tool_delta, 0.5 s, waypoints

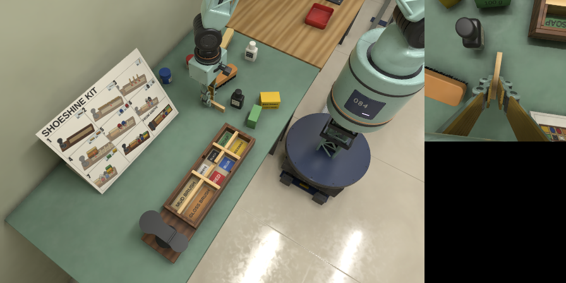R -13 965 725, 0 100 0, -57 0 -82, 11. Camera 1814, 0 88 48, 100 0 0

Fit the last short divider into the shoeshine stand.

R515515453499499530489
